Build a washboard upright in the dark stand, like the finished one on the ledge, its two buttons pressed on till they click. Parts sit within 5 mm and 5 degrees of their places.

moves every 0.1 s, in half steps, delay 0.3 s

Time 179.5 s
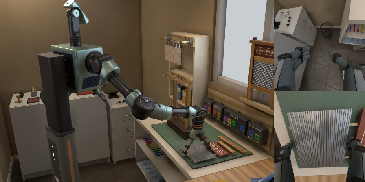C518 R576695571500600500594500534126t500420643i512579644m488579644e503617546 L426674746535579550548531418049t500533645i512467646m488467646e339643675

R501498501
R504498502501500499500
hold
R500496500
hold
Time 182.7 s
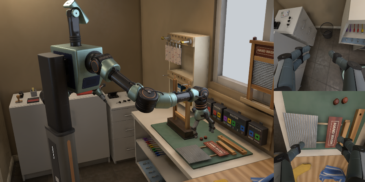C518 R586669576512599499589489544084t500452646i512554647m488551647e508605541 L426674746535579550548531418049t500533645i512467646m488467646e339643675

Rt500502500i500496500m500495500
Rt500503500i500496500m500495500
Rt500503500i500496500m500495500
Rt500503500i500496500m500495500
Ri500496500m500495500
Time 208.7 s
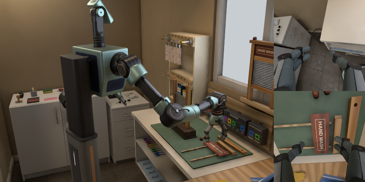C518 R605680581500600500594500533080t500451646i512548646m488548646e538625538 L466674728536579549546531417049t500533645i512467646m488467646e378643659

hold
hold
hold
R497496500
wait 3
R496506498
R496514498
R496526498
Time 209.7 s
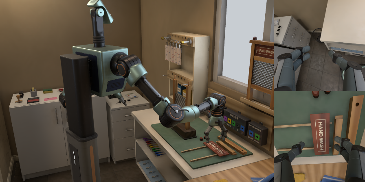C518 R605681581500600499594500533080t500451646i512548646m488548646e537625538 L466674728536579549546531417049t500533645i512467646m488467646e378643659

R497534500
R497538500
R497534500
R499526499
R497520500
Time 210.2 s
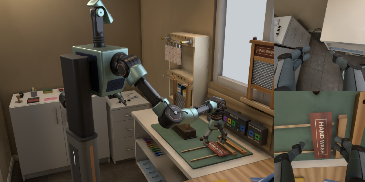C518 R604689581500600499594500533080t500451646i512548646m488548646e536628540 L466674728536579549546531417049t500533645i512467646m488467646e378643659

R493512498
R487504495
R483498494
R480496494
R485494495
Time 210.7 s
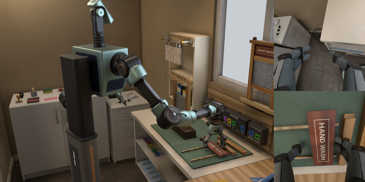C518 R603694580500600499594500533080t500451646i512548646m488548646e534630541 L466674728536579549546531417049t500533645i512467646m488467646e378643659

R494488497
R500468500
R507450504501500499500t500505500i500496500m500495500
R524452510504500493500t500513500i500488500m500488500
R543466519506500486500i500488500m500488500
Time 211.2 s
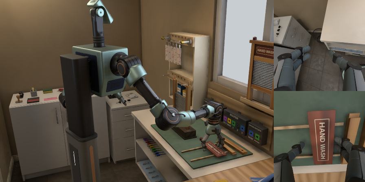C518 R601691579501600500594500533080t500451646i512548646m488548646e533628537 L466674728536579549546531417049t500533645i512467646m488467646e378643659

R557478525506500483500i500488500m500488500
R566484531507500482500t500511500i500488500m500488500
R569484531508500479500t500512500i500488500m500488500
R566484531508500479500t500503500i500498500m500498500
R562484530506500480500t500511497i500491498m500491498
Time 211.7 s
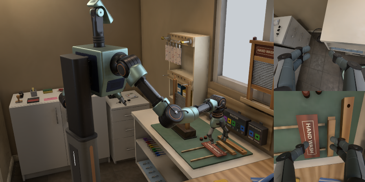C518 R613683585512599505594488533052t500464646i512533647m488533646e538627542 L466674728536579549546531417049t500533645i512467646m488467646e378643659

R557486528505500482500t500503499i500498500m500499500
R546488522505500485500t500513497i500490498m500491498
R528492515503500489500t500499501i500499501m500499501
R511494506t500506499i500495499m500495499
R501496501t500495502i500502501m500502501
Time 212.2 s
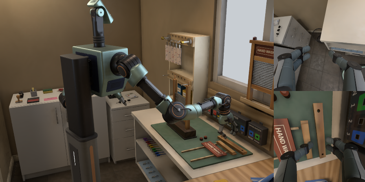C518 R629680592527596510590471532030t500477644i512524646m488524646e542626551 L466674728536579549546531417049t500533645i512467646m488467646e378643659

hold
hold
R497506500
R500514500
R500528500i500501500
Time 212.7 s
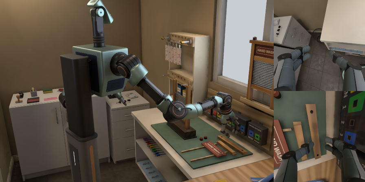C518 R631679593529595510590469531031t500475646i512523646m488523646e543626552 L466674728536579549546531417049t500533645i512467646m488467646e378642659

R503534500
R500536500
R500532500
R497528500
R499522499
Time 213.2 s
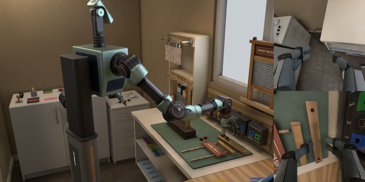C518 R632687593529595510590469531032t500475646i512524646m488524646e542627555 L466674728536579549546531417049t500533645i512467646m488467646e378643659

R504510502
R508502503
R515498505
R517496506
R510494504
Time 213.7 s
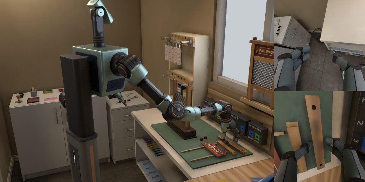C518 R633692594529595510590469531032t500474646i512524646m488524646e543628558 L466674728536579549546531417049t500533645i512467646m488467646e378642659

R501488501t500501499
R494468497499500501500
R486450488498500507500m500501500
R461454471492500524500t500499500
R437474455486500538500
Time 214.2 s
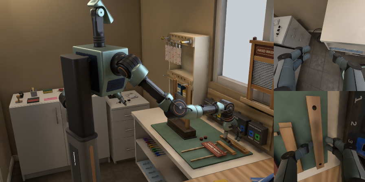C518 R635689595529595510590469531032t500475645i512524646m488524646e545626560 L466674728536579549546531417049t500533645i512467646m488467646e378643659

R436486456488500539500
R449494463489500532500
R471496481493500518500
hold
hold
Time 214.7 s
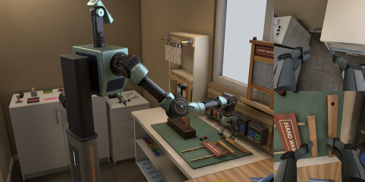C518 R623683585503600501594496533033t500474645i512524646m488524646e547623555 L466674728536579549546531417049t500533645i512467646m488467646e378643659

hold
R497504500i500501500
R499512499
R499522499
R500528500
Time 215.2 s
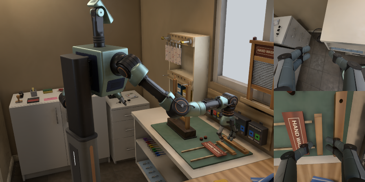C518 R621683585500600500594500533033t500474645i512524646m488524646e547623556 L466674728536579549546531417049t500533645i512467646m488467646e378643659

R500530500
R499528499
R499526499
R497520500
R497514500
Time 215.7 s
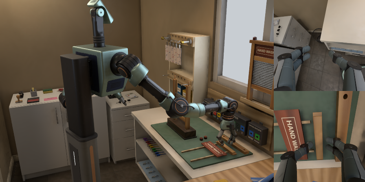C518 R622691584500600500594500533033t500474645i512525646m488524646e547624559 L466674728536579549546531417049t500533645i512467646m488467646e378643659

R497508500
hold
hold
hold
Rt500504500i500495500m500496500
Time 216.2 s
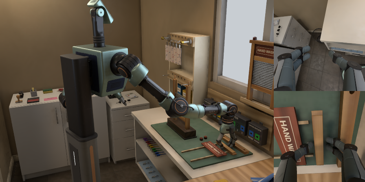C518 R622695584500600500594500533033t500474645i512525646m488524646e547624560 L466674728536579549546531417049t500533645i512467646m488467646e378642659

hold
Rt500504500m500496500
Rt500504500i500495500m500496500
Rt500504500i500495500m500496500
Rt500504500i500495500m500496500
Rt500499500i500501500m500496500
Rt500505498i500496498m500497499
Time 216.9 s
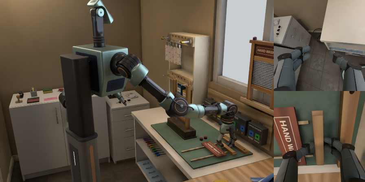C518 R622695584500600500594500533022t500480645i512519647m488519646e547624560 L466674728536579549546531417049t500533645i512467646m488467646e378642659

Rt500515494i500488496m500490496
Rt500525489i500481493m500483493
R499494499t500526488i500480492m500481492
R497486500
R497472500i500480492m500481492
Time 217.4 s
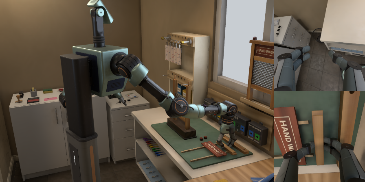C518 R622695584500600500594500533019t500481645i512517646m488517646e547624560 L466674728536579549546531417049t500533645i512467646m488467646e378643659

R497456500
R499448496500502494500
R502454493497506486500
R503468492494510470500
R499484496491512456500
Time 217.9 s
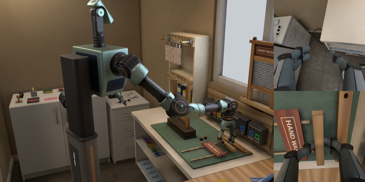C518 R622687584502600500595498532018t500482645i512517646m488517646e546624556 L466674728536579549546531417049t500533645i512467646m488467646e378642659

R490494504491510445500
R481496515493504438500
R471492525494498433500
R463484527492496433500
R454474524487494435500
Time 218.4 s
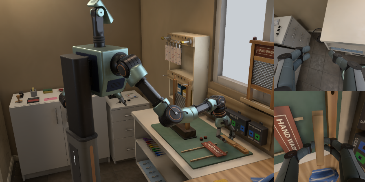C518 R622683584540591492589463526018t500482645i512517646m488517646e533632544 L466674728536579549546531417049t500533645i512467646m488467646e378643659

R446464516484492437500
R435452504482494440500
R420442491479496440500
R409432480480498444500
R402424469487500452500
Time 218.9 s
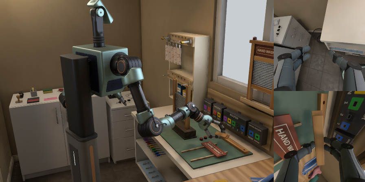C518 R611675589583554488555425537018t500482645i512517646m488517646e505643540 L466674728536579549546531417049t500533645i512467646m488467646e378643659

R403420462498500460500
R409420460512498469500
R420426463520496478500
R434436472524496485500
R450448479523496492500
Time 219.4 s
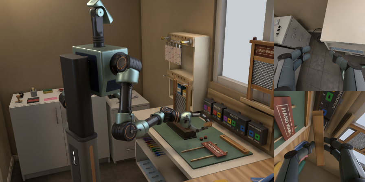C518 R587655582598518487522411541018t500482645i512517646m488517646e476640531 L466674728536579549546531417049t500533645i512467646m488467646e378643659

R468464489516496496500
R482480495509498497500
hold
hold
hold
